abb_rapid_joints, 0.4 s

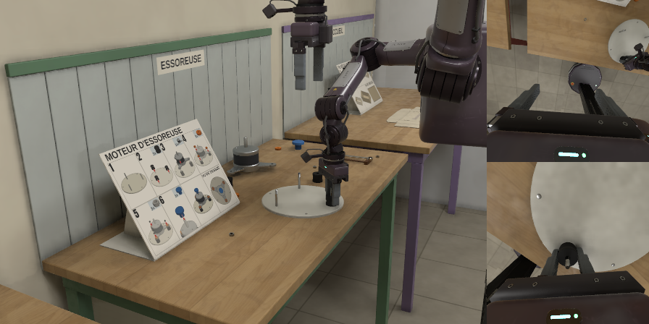R joints 88 25 -117 105 -63 -9 127, 389 -79 26, 0 0 -100, 67 -74 0, 34. L joints 10 146 19 120 -76 62 133, 343 296 452, 0 0 -100, 0 -100 0, 110. Torso joints 798. Base. Camera 5 1335 619, 41 -86 -31, -90 -43 -3
T_ROB_R: MoveAbsJ [87.7,24.5,-117.1,105.3,-63.1,-9.3,127.0], vmax, fine, tool0;
T_ROB_R: g_MoveTo 34.0;
T_ROB_L: MoveAbsJ [10.1,146.5,19.0,120.1,-76.0,61.9,133.4], vmax, fine, tool0;
T_ROB_L: g_MoveTo 110.0;
Set_torso [798.5];
Set_base [0.0,0.0,0.0];

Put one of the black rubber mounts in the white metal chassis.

T_ROB_R: MoveAbsJ [87.7,24.5,-117.1,105.3,-63.1,-9.4,127.1], vmax, fine, tool0;
T_ROB_R: g_MoveTo 50.0;
T_ROB_L: MoveAbsJ [10.2,146.5,18.9,120.1,-76.0,61.9,133.3], vmax, fine, tool0;
Set_base [-0.1,0.0,0.0];
